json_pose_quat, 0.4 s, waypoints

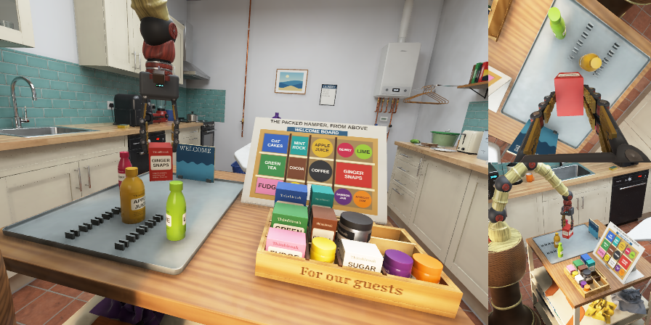R 586 -1 182, 0 1 -100, -57 82 0, 56. Base. Camera 39 -360 288, 95 22 -22, 24 -97 7
{"arm": {"position": [0.586, -0.001, 0.182], "rotation": [0.003, -0.299, 0.954, 0.003], "gripper": 0.056}, "base": [0.000, 0.000, 0.000]}

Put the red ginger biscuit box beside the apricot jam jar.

{"arm": {"position": [0.575, -0.079, 0.216], "rotation": [0.002, -0.364, 0.931, 0.004], "gripper": 0.051}, "base": [0.000, 0.000, -0.001]}
